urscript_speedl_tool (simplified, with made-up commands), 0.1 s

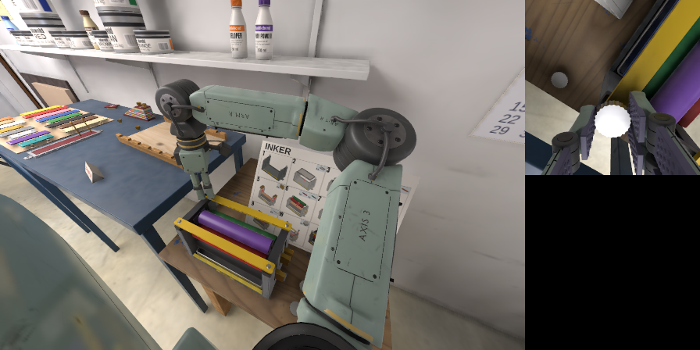R -164 354 366, 0 100 0, 15 0 -99, 28. Base. Head 32 39. Camera 1356, 0 64 77, 100 0 0

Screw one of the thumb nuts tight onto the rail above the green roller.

speedl(in_tool([0.009, 0.001, 0.000, 0.01, -0.02, -0.24]), a=5)
rq_move(175)
set_base([0.000, 0.000, 0.00])
set_head([0.00, 0.00])
